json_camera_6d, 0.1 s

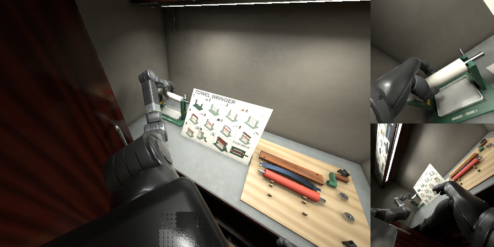R 196 313 261, -68 -53 51, 73 -47 49, 96, tips 15 -12 123, 21 106 124, 4 106 125, -13 107 122, -28 104 102. L -102 -196 844, 14 58 80, -53 73 -44, 33, tips 14 -22 124, 22 -70 125, 6 -70 125, -10 -43 56, -22 -42 51. Base. Head 63 41. Camera 588, 0 -75 -66
{"right": {"position": [0.196, 0.313, 0.261], "rotation": [0.018, -0.704, -0.710, 0.732, -0.474, 0.489], "gripper": 0.096, "thumb": [0.015, -0.012, 0.123], "index": [0.021, 0.106, 0.124], "middle": [0.004, 0.106, 0.125], "ring": [-0.013, 0.107, 0.122], "little": [-0.028, 0.104, 0.102]}, "left": {"position": [-0.102, -0.196, 0.844], "rotation": [0.838, 0.363, -0.408, -0.528, 0.728, -0.438], "gripper": 0.033, "thumb": [0.014, -0.022, 0.124], "index": [0.022, -0.070, 0.125], "middle": [0.006, -0.070, 0.125], "ring": [-0.010, -0.043, 0.056], "little": [-0.022, -0.042, 0.051]}, "base": [0.000, 0.000, 0.000], "head": [1.100, 0.720]}

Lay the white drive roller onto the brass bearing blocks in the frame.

{"right": {"position": [0.196, 0.313, 0.261], "rotation": [0.020, -0.703, -0.711, 0.732, -0.474, 0.489], "gripper": 0.096, "thumb": [0.015, -0.012, 0.123], "index": [0.021, 0.106, 0.124], "middle": [0.004, 0.106, 0.125], "ring": [-0.013, 0.107, 0.122], "little": [-0.028, 0.104, 0.102]}, "left": {"position": [-0.102, -0.192, 0.847], "rotation": [0.838, 0.359, -0.411, -0.526, 0.730, -0.437], "gripper": 0.018, "thumb": [0.020, -0.065, 0.105], "index": [0.021, -0.048, 0.117], "middle": [0.005, -0.050, 0.116], "ring": [-0.010, -0.043, 0.056], "little": [-0.022, -0.042, 0.051]}, "base": [0.000, 0.000, 0.000], "head": [1.099, 0.720]}
